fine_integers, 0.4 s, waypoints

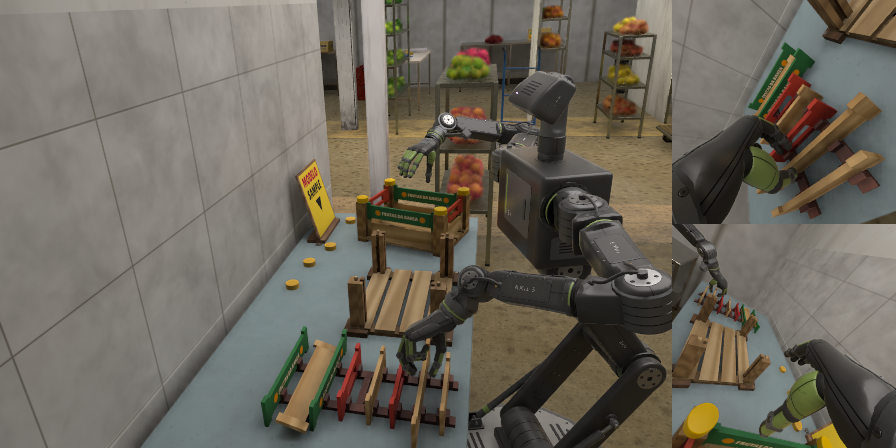R 279 -364 277, 30 28 -91, 67 62 41, 96, tips 15 -12 123, 21 106 124, 4 106 125, -13 107 122, -28 104 102. L 426 350 84, 11 30 -95, -95 32 -1, 26, tips 15 -26 125, 24 -67 125, 6 -68 125, -10 -41 66, -21 -39 60. Base. Camera 618 1231 804, -3 -92 -39, -100 7 -7
27926,-36417,27691,11688,26770,5738,9600,1495,-1205,12306,2111,10566,12423,396,10633,12532,-1254,10669,12162,-2815,10436,10222,42649,34982,8430,-16607,23231,2679,2621,1472,-2595,12469,2351,-6675,12496,612,-6757,12484,-1001,-4068,6595,-2111,-3931,5975,0,0,0

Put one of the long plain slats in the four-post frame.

27908,-36409,27698,11698,26777,5747,9600,1492,-1200,12307,2112,10562,12425,393,10631,12533,-1256,10666,12164,-2816,10434,10224,42650,34893,8205,-16614,23221,2664,2564,1470,-2603,12470,2397,-6713,12506,609,-6764,12481,-1004,-4070,6549,-2083,-3942,5986,11,21,1
